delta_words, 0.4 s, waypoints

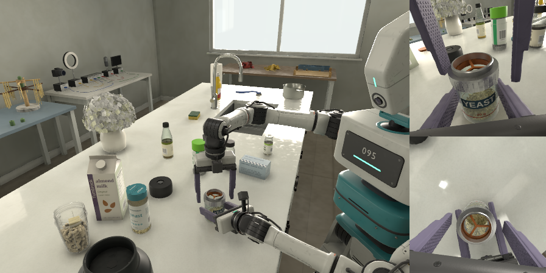R 28 594 805, 0 100 0, 99 0 16, 105. L 18 648 815, -49 33 81, 86 0 51, 70. Base. Camera 686, -1 41 91, 100 1 0

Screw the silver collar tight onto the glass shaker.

R right 3 up 18 away 1 tipaway 0 L right 1 down 1 away 1 tipaway 0 open 36 B500500500
